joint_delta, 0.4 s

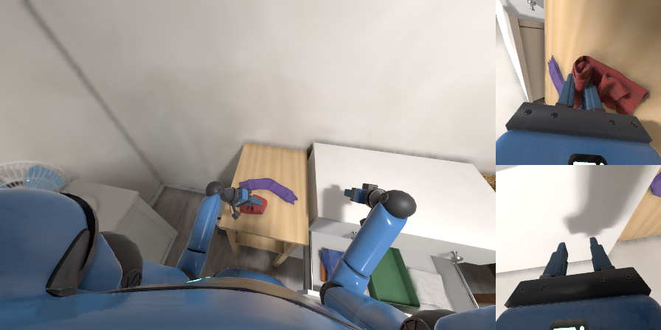R joints 23 5 129 13 -101 -16, 507 -342 456, 59 0 -81, 1 100 0, 44. L joints -2 -5 110 47 -86 18, 446 41 336, 21 -74 -64, -9 64 -76, 18. Torso joints 697. Base. Head 11 52. Camera 104 15 1054, 61 12 -78, 20 -98 0

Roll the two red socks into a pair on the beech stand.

L453517538404460571525 B500500500
